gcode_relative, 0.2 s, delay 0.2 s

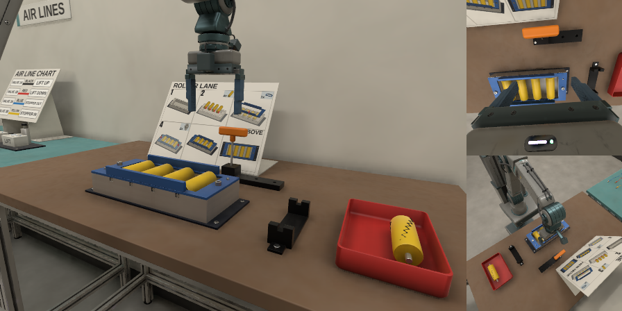R 556 -66 200, 1 0 -100, -6 -100 0, 110. Base. Camera -3 -352 239, 90 38 -24, 39 -92 2

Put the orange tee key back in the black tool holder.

G91 G1 X-0.5 Y-0.4 Z0.1
